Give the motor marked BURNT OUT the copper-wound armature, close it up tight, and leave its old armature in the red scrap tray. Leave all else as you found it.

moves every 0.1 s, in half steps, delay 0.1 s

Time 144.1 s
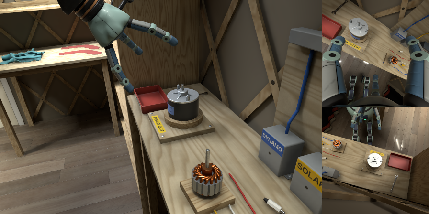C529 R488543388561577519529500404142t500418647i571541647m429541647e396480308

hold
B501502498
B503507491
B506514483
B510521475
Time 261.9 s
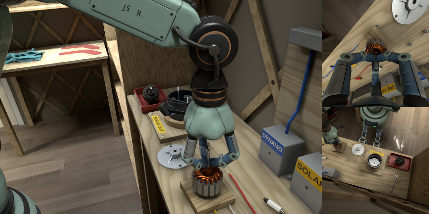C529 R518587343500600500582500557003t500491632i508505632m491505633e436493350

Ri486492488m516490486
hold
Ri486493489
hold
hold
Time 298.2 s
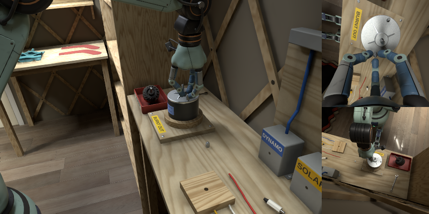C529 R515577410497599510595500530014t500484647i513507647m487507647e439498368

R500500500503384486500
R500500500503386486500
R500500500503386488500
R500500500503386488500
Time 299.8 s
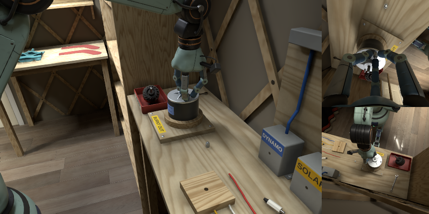C529 R515579410497599510402499481014t500484647i513507647m487507647e439498369

hold
R500500500t500505500i496498500m504498500
hold
Rt500505500i495497500m504497500
Rt500503500i495497500m505497500
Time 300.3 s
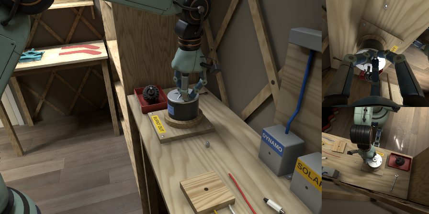C529 R515580410497599510402499481008t500488647i511506647m490506647e439498369

Rt500503499i496498498m504498498
Rt500507496i491495494m509495494
Rt500511493i486492490m513492490
Rm513492491
R500500500500508500500
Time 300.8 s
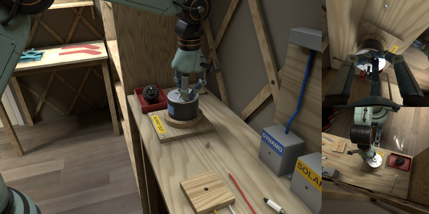C529 R515580410497599510402499481005t500489646i509505646m491505646e439498369

R500500500500548506500t500510495
R500498500497592510500
R500498500497612512500
R500500500497616512500
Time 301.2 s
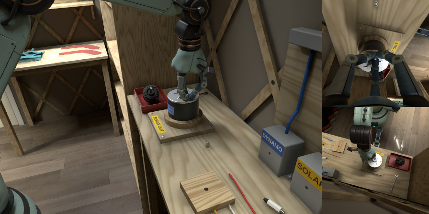C529 R515580410497599510404495527005t500489646i509505646m491505646e439498369

R500500500497614514500
R500500500497616514500
R500500500497614512500
R500498500495616512500
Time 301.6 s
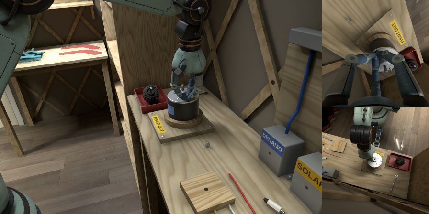C529 R515580410497599510458490590005t500490646i509505646m491505646e439498368

R500500500497616514500
R500500500497616514500
R498498500497616514500
R498500502497614514500
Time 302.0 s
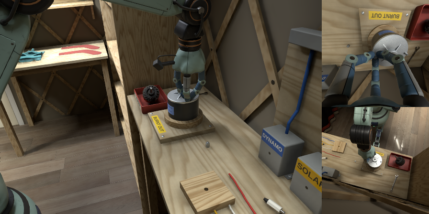C529 R516580410497599510543492590005t500489646i509505646m492505646e439498369

R498500502497616512500
R500500502497616512500
R500500502497616514500
R500500502497616514500
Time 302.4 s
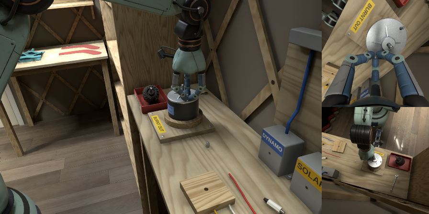C529 R515580410497599510597500526005t500489646i509505646m491505646e439498369

R500500502497616512500
R498498502497614512500
R500500502497616512500
R500500502497616512500
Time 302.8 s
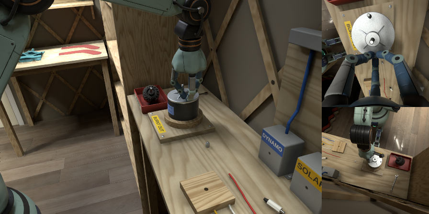C529 R515580410497599510587507452005t500490646i509505646m492505646e439498369

R500500502497616512500
R500500502497616514500
R500500502497616514500
R500500502497608512500
